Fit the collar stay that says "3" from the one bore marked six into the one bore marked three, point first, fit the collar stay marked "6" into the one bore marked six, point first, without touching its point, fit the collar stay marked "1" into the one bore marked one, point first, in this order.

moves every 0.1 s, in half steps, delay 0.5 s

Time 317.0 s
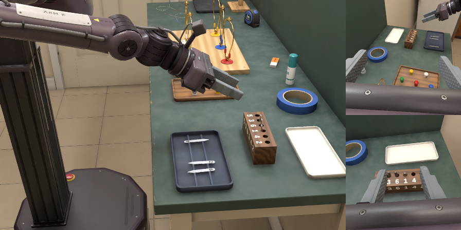C532 R534607459587550502503499400050e409548423 L523571577531529409405509470110e444589668

hold
hold
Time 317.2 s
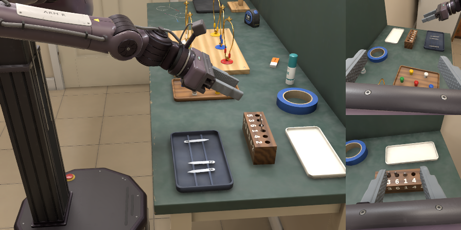C532 R534607459587550502503499400050e409548423 L523571577531529409405509470110e444589668

hold
hold
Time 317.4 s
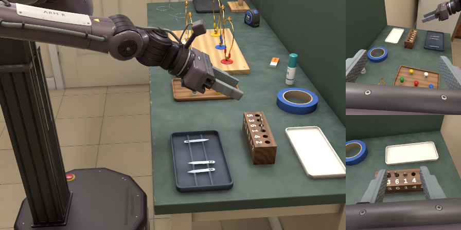C532 R534607459587550502503499400050e409548423 L523571577531529409405509470110e444589668

done
